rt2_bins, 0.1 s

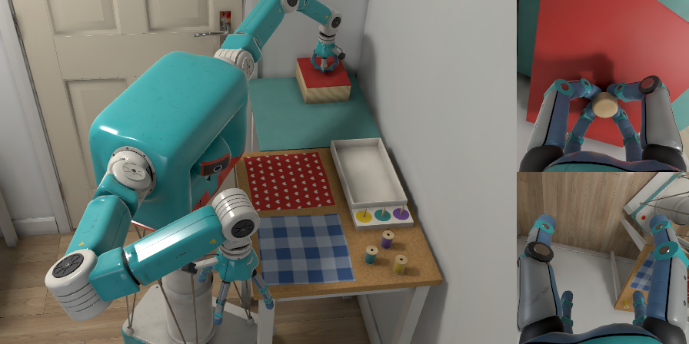R 363 -385 331, 0 0 -100, 0 100 0, 126, tips 0 -73 123, 72 0 123, 0 72 123, -72 0 123. L 139 825 83, -1 4 -100, 23 -97 -4, 11, tips 0 15 115, 12 0 115, 0 -9 114, -12 0 115. Base. Camera 673 -1021 1282, -29 68 -67, 91 41 3

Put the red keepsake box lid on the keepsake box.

0 128 128 128 128 128 128 0 128 128 128 128 128 128 128 128 128 128 128 128 128 127 138 128 128 128 169 128 140 131 143 128 133 128 113 133 113 128 133 128 128 128
